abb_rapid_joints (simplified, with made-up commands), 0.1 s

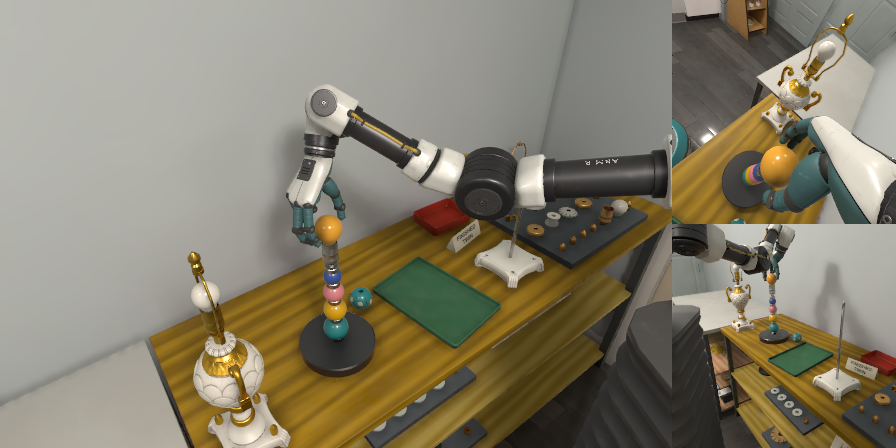R joints 65 29 52 44 -111 -46, 563 -415 351, -24 1 -97, 71 69 -17, 67, tips 15 6 125, 24 87 125, 7 88 126, -10 40 66, -21 39 59. Torso joints 443. Base. Camera 578 289 855, -4 -82 -58, -99 9 -6
MoveAbsJ [65.4,28.6,52.3,43.6,-111.2,-46.5], v10, fine, tool0;
g_MoveTo 67.2;
Set_thumb [14.9,5.5,124.6];
Set_index [23.9,87.4,125.4];
Set_middle [6.6,88.1,125.5];
Set_ring [-10.1,40.2,66.0];
Set_little [-21.0,39.4,59.3];
Set_torso [442.9];
Set_base [0.0,0.0,0.0];

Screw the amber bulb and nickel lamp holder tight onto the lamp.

MoveAbsJ [66.8,28.2,49.8,43.0,-111.7,-49.5], v100, fine, tool0;
g_MoveTo 67.6;
Set_thumb [15.0,4.9,124.5];
Set_index [23.9,87.4,125.3];
Set_middle [6.5,88.8,125.5];
Set_ring [-10.1,40.2,65.7];
Set_little [-20.7,39.4,59.3];
Set_base [0.1,0.0,0.0];
